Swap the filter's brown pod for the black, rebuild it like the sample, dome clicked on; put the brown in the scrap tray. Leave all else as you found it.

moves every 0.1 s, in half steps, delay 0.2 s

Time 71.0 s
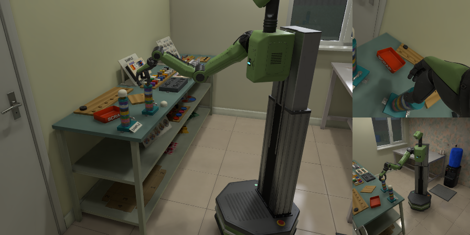C525 R447632668500600501408500540038t515520624i524572626m506573625r490540566e536616662

R563500553502526499500t491505500
R556502520t490511499
R537502473500496500500t497504500
R508498432500480500500t499501500
R478498413500468500500
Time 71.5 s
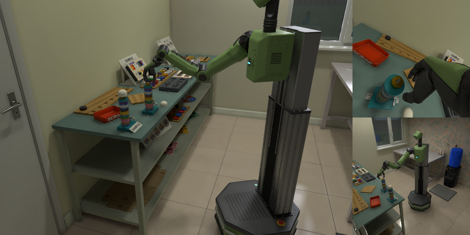C525 R459632683500600500419500559039t515520624i524574625m506574625r490540566e544621672

R453498423500468500500t501499500
R438500440499472498500i501487499
R444500473i500495499m501492499
R461498524500502500500i500499500
R491500566498518501500i500501500m500499500
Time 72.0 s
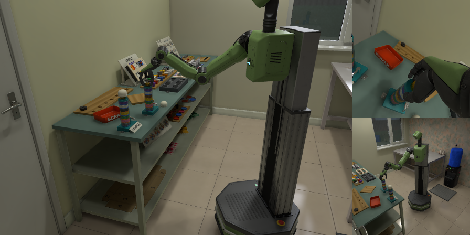C525 R452632667500600500408500540040t515520624i524574625m506576625r490540566e539619663

R523500589499530503500
R549500573501532502500m500501500
R563502553502526499500t491504500
R554502519500514500500t489511499
R537502473500498500500t497503499
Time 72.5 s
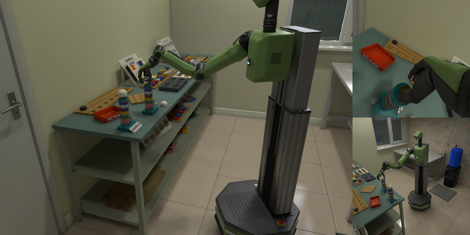C525 R452632679500600500416500554047t523511625i524573625m506573625r490540566e539616669

R510500431500480500500t498501500
R478498413501468497500t501499500
R452498424499466498500
R438502440500472500500i501487500
R445500475500486500500m501492499
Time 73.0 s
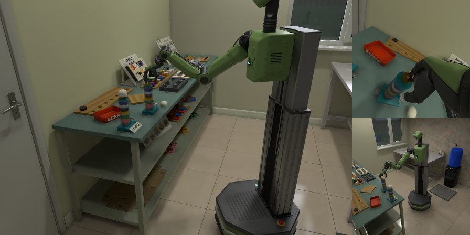C525 R458632674500600500413500550045t514520624i523585626m506576625r490540566e543621668

R462496526500502500500i500499500m500498500
R491500566500518500500i500501500
R522502587498530501500
R547500574501532502500
R561500554503528501500t491508500
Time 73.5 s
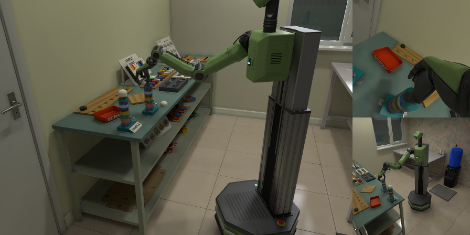C525 R447632673501600500410501544039t516519624i524573625m506573625r490540566e536615664

R553504515500514500500t495510499
R537502468500496500500t499503500
R510498431500480500500
R479498415501468497500t501499500
R453500426499466498500t501499500
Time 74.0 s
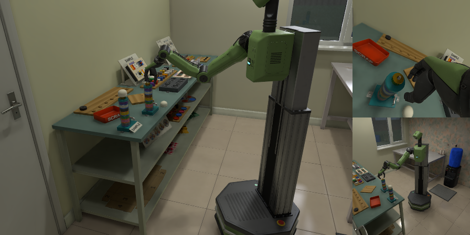C525 R459632681499600500418500558037t514521624i524573626m506573625r490540566e544621672

R439502441499474498500i500488499
R446500477m501493499
R463498527501502502500i500499500
R492500568501518502500i500501500m500499500
R522500587498530501500m500501500
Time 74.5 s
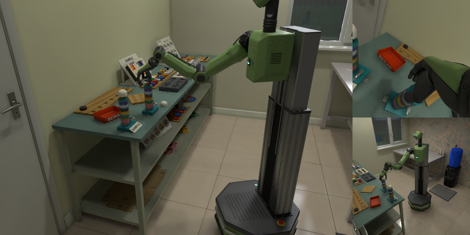C525 R449632666501600500408501539038t515520624i524573625m506574625r490540566e537617662

R537500553500522500500m500501500
R531500500503504501500t491509499
R514502468500492500500t496511499
R505502474t499504500
Rt501500500
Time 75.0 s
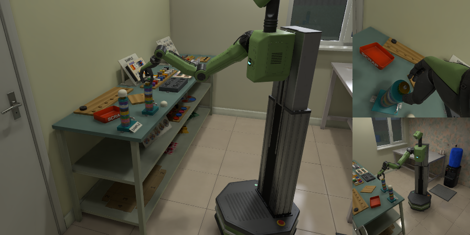C525 R453631678500600500414500551041t515517624i524574625m507574625r490540566e539617668

hold
hold
R519500535500516500500t500499500
R537500557500528500500
R538500524500514500500
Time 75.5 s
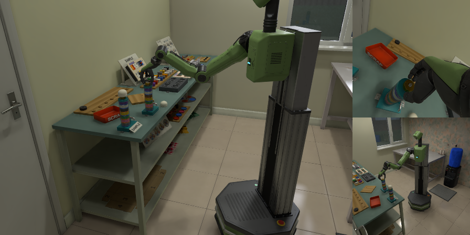C525 R454632675500600500413500549039t515520624i524574625m507574625r490540566e540618667

R524500467500492500500
R493500427500474500500
R464500417500466500500
R443500429499468498500i501490499
R440500455499478498500i500491499m501491498
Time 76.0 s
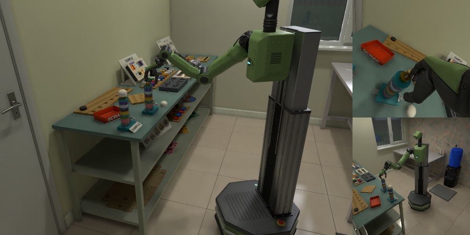C525 R458632674499600500413499549046t515520624i523584626m506577626r490540566e542621666

R452498506500496500500i500498500m500496499
R474500551500510500500i500501500m500499500
R508500579501524502500
R535500582499532503500
R557500564501530502500t494504500
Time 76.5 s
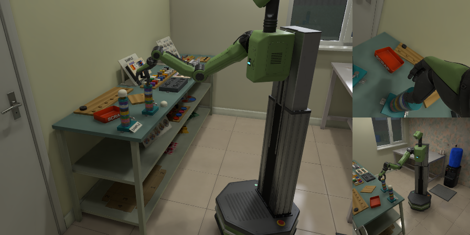C525 R447632671501600500409501542039t515520624i524573625m507573625r490540566e536615663

R558502538500522500500t493512499
R546504491501506497500t498505500
R526500449502488499500t500501500
R495498421500474500500
R469498423500470500500
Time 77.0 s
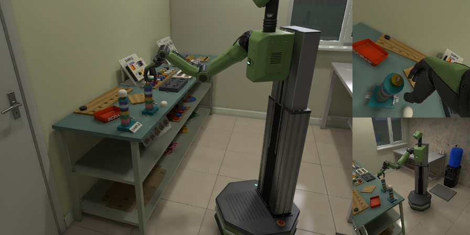C525 R459632682500600500419500559038t514521624i524574625m507574625r490540566e543620672

R463502466499484498500i501490500
R475502513499502498500i500490500
R488500526500508500500i500497500m500493499
R496498516i501500500m500497500
Ri500501500m500499500
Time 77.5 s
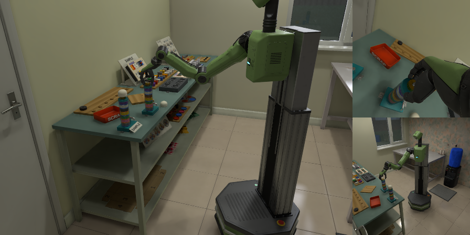C525 R454632673500600500412500547039t515520624i524573625m507575625r490540566e540619666

R501500502m500501500
Rt500504500i500496500m500496500
Rt500505500i500495500m500495500
Rt500505500i500495500
R498500501t500505500i500495500m500495500
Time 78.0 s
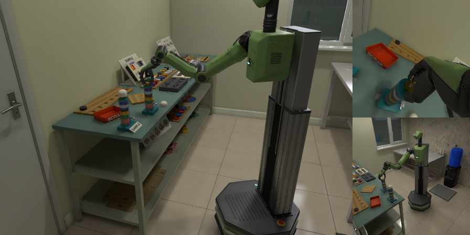C525 R453632674500600500413500549037t515521624i524573625m506572625r490540566e540619667

Rt500504500i500495500m500495500
Rt500499500i500495500m500495500
Rt500503499i499499499m500499499
Rt501508498i499498499m500498499r500500499
Rt501514497i499496499m500497498r500500497
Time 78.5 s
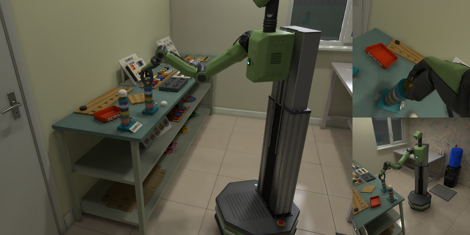C525 R453632675500600500413500549026t515524625i524565626m507565626r490540566e540618667

Ri499495499m500495498
Ri499494498r500500497
Rm499494498r500500497
hold
Rr500500497
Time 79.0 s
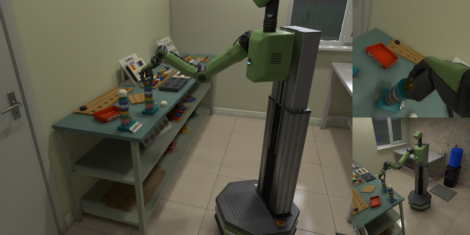C525 R453632675500600500413500549024t515527624i524566625m507566625r490540563e540619667

hold
Rm500495498r500501497
R500498500
R500494500
R500492500r500501498
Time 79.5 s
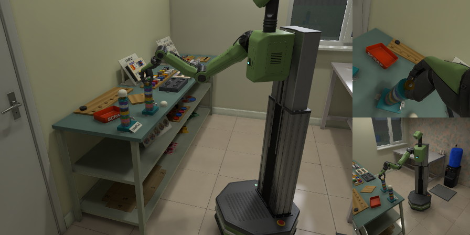C525 R453632675500600500413500549024t515526624i523566625m506565625r490541558e540618667

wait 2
Rr500501499
hold
R502496499
R502490499
R500478500
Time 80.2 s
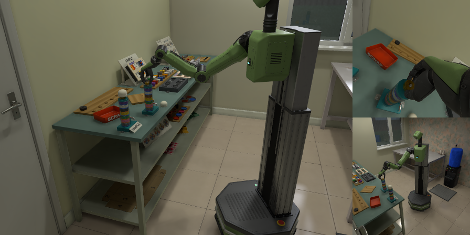C525 R453631675500600500413500549024t515526624i523566625m506565625r490543556e540618667

R500460500
R501446506500502500500
R506448525500508500500
R512464547500516500500
R518494569500524500500
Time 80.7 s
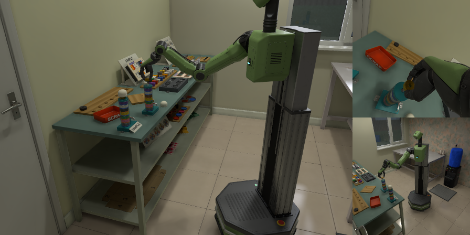C525 R453623675500600500413500549024t515526624i523566625m506565625r490543556e537615667

R522524583500530500500
R523552584500532500500
R520564579500530500500
R520572575500528500500
R519576570500526500500
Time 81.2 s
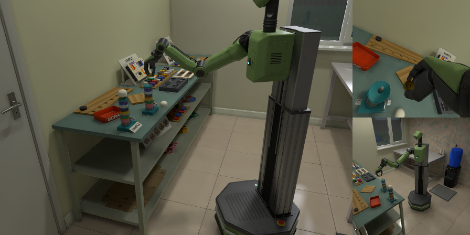C525 R458624693500600500426500567024t515526624i523566625m506565625r490543556e540613677

R519580566500524500500
R517582562500520500500
R517582562500518500500
R517584560500514500500
R517582560503512501500
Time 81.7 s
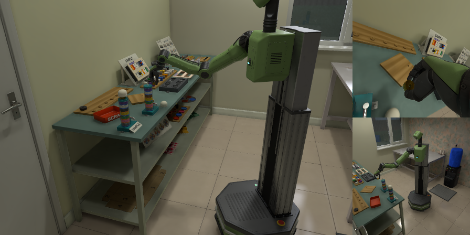C525 R462645711500600500444500583024t515526624i523566625m506565625r490543556e548617684

R517584560501510502500t500512497i500495499
R515584559
R514580554
R511570538500496500500
R506556517500492500500
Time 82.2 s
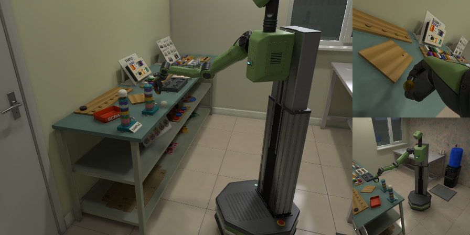C525 R466668727500600500452500588024t514527624i524566625m506565625r490543556e551618687

R502536503
R502518499501496502500
R502506499
hold
hold
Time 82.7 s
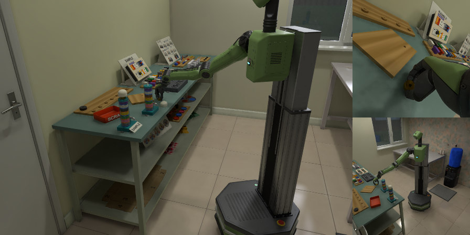C525 R468681733500600500449500586024t514527624i524566625m506566625r490543556e549618686

hold
Rt501506499i499497499m500497499
R500500500t501500500i500500501m500499500
Rt500498500i500502500m500502500
R500496500t500497500i500503500m500503500
R500484500500504500500t500497500i500504500m500504500
